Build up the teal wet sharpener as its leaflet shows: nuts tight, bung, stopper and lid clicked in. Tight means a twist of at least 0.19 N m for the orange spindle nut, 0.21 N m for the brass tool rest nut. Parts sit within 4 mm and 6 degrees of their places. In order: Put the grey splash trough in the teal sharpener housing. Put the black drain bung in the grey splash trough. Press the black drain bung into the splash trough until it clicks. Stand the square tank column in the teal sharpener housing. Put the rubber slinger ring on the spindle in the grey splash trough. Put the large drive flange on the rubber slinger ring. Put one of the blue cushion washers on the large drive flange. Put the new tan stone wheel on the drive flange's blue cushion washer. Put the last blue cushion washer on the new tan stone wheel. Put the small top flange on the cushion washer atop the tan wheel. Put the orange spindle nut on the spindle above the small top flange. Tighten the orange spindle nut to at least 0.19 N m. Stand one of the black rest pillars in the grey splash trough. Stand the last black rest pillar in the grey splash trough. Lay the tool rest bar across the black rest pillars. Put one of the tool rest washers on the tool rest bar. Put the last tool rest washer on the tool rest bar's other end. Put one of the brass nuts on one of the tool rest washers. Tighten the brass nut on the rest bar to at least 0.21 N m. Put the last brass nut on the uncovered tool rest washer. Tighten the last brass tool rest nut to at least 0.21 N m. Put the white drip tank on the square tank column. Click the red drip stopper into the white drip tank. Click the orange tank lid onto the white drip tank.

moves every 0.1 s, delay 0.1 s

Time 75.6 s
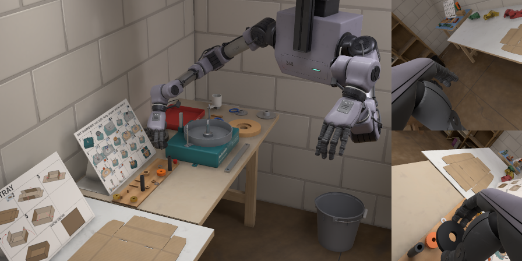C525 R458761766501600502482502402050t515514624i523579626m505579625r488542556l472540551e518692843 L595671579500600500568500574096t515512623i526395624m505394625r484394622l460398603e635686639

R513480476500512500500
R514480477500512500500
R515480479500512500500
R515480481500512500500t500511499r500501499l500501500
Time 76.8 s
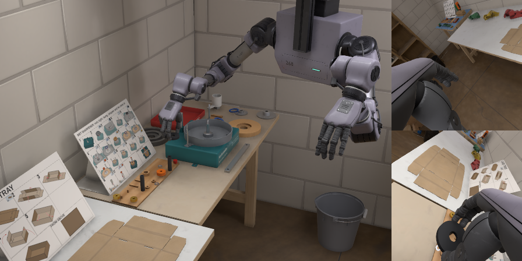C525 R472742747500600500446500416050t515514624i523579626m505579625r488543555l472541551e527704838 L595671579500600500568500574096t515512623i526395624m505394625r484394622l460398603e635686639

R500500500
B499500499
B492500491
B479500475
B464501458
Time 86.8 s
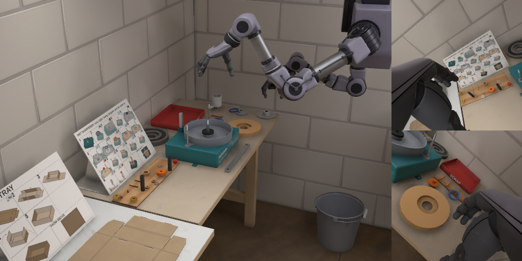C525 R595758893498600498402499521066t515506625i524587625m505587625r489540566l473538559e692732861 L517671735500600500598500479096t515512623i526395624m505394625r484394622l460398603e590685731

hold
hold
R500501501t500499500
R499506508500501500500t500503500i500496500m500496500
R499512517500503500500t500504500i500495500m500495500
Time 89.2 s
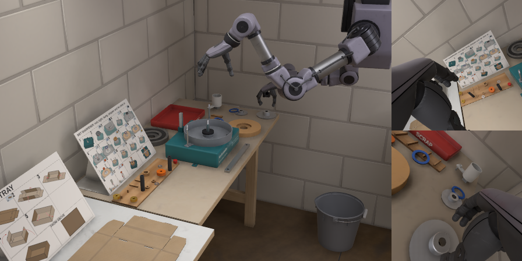C525 R593784930500600500408500539056t515511625i524582625m505582625r489540567l473538559e690728891 L517671735500600500598500479096t515512623i526395624m505394625r484394622l460398603e590686731

hold
hold
R500508500
R500516499
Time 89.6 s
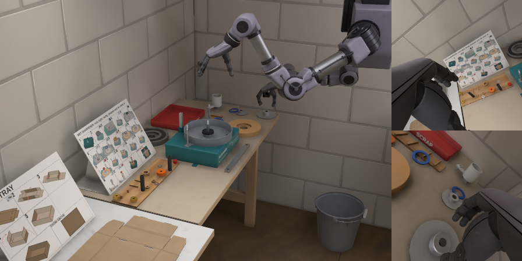C525 R592785930500600500408500539056t515511625i524582625m505582625r489540567l473538559e690729890 L517671735500600500598500479096t515512623i526395624m505394625r484394622l460398603e590686731

R500519499
R499519499
R500518500
R500515499
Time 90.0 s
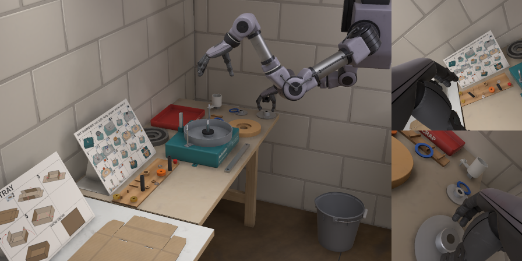C525 R592794929500600500408500539056t515511625i524582625m505582625r489540567l473538559e687729888 L517671735500600500598500479096t515512623i526395624m505394625r484394622l460398603e590686731

R500510500
R500506500
R500503500
hold
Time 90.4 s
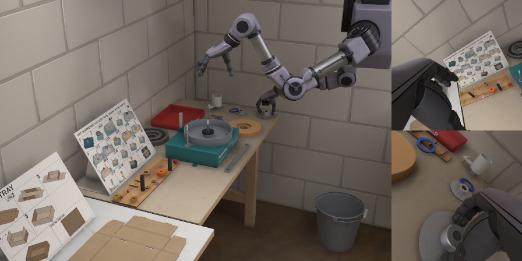C525 R592797929500600500408500539056t515511625i524582625m505582625r489540567l473538559e686729887 L517671735500600500598500479096t515512623i526395624m505394625r484394622l460398603e590686731

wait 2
Rt500503500i500497500m500497500
Rt500504500i500495500m500495500
Rt500504500m500495500
Rt500504500i500495500m500495500
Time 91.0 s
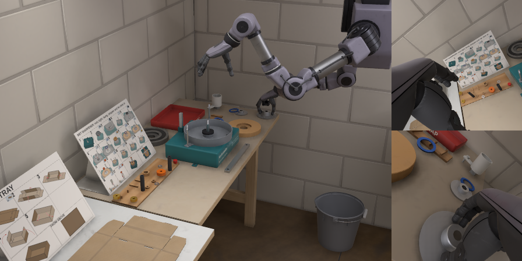C525 R592797929500600500408500539049t515514625i523578625m505578625r489540567l473538559e686729887 L517671735500600500598500479096t515512623i526395624m505394625r484394622l460398603e590686731

Rt500504500i500495500m500495500
Rt500504500i500495500m500495500
Rt500505500i500495500m500495500
Rt500505500i500495500m500495500
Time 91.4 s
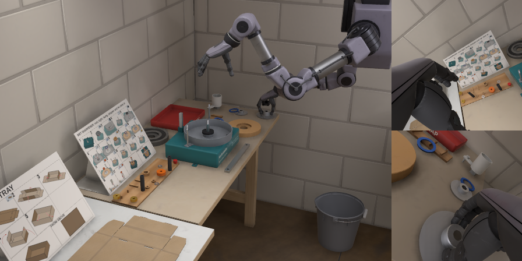C525 R592797929500600500408500539038t515519625i523572625m505572625r489540567l473538559e686729887 L517671735500600500598500479096t515512623i526395624m505394625r484394622l460398603e590686731

Rt500505500i500495500m500495500
Rt500501500i500495500m500501500
Rt500505499i500498499m500498499r500500499
Rt501511498i500496499m500495498r500500497l500500498
Rt501515496i500494498m500492497
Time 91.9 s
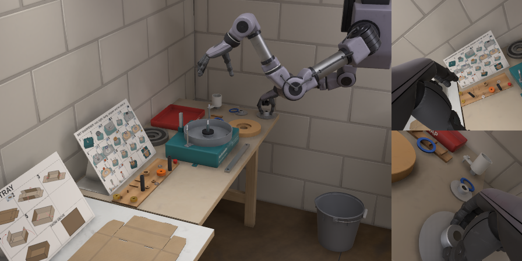C525 R592797929500600500408500539034t515521625i522569625m505571625r489540565l473538559e686729887 L517671735500600500598500479096t515512623i526395624m505394625r484394622l460398603e590686731

Rt501512498i500495499m500494499r500500497l500500497
R500496501i500494499m500493499r500500497
R500489501t501512498r500500497l500500498
R498481499500499500500m500493498r500500497l500500498
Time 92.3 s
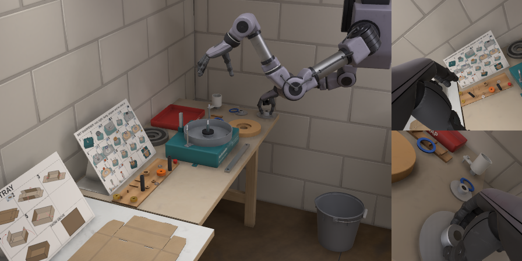C525 R592795929500600500408500539033t515522625i522569625m505570626r489540562l473538556e687729888 L517671735500600500598500479096t515512623i526395624m505394625r484394622l460398603e590686731

R496474495501496500500t501513497r500500497l500500498
R492468489501491500500t501515497i499493498m500492497l500500498
R489463483500487500500t501516496i499492498r500501497l500501498
R487459478499483500500t501517496m500491497l500501498
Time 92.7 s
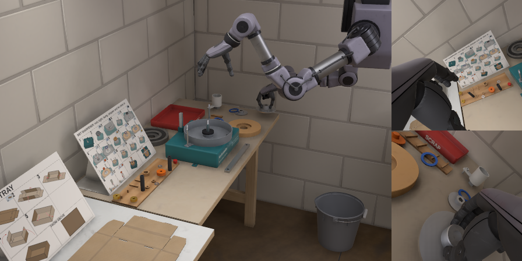C525 R589782925500600501404500528032t515522624i522569625m505570626r489540558l473538553e688729889 L517671735500600500598500479096t515512623i526395624m505394625r484394622l460398603e590685731

R489458475498482500500l500501498
R492458474499483500500r500501499
R495459476499485500500
R498466480499488499500r500501499l500501499
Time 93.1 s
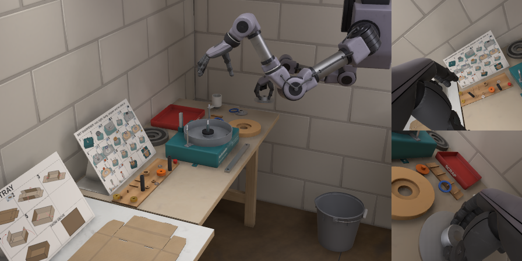C525 R586765914500600500400500504032t515522624i522569625m505570626r488542556l473539552e687729890 L517671735500600500598500479096t515512623i526395624m505394625r484394622l460398603e590685731

R500475486499491499500
R500486491499495500500
R500493496
hold
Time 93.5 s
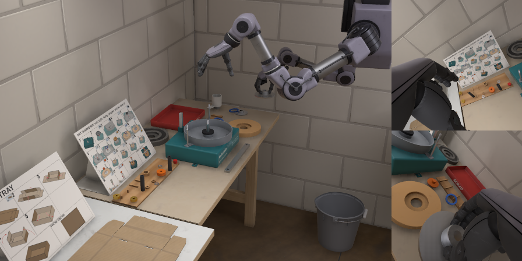C525 R586758910500600500400500496032t515522624i522569625m505570626r488542556l472540551e686728891 L517671735500600500598500479096t515512623i526395624m505394625r484394622l460398603e590686731

hold
hold
B501501504
B503502514
R499500500 B507504528
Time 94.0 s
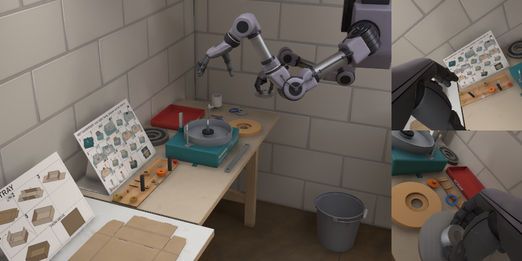C525 R586758909500600500400500495032t515522624i522569625m505570626r488542556l472540551e684728891 L518671733500600500598500480096t515512623i526395624m505394625r484394622l460398603e591686729

B511506543
B514508556
B515510565
B516511570
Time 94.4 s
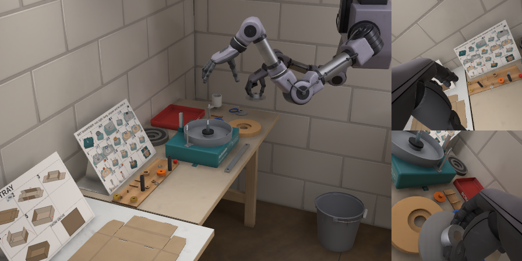C525 R567758893500600500402500482032t515522624i522569625m505570626r488542556l472540551e665728887 L524671709500600500600500494096t515512623i526395624m505394625r484394622l460398603e598686713

B517511573
B517511572
B516511569
B515510563
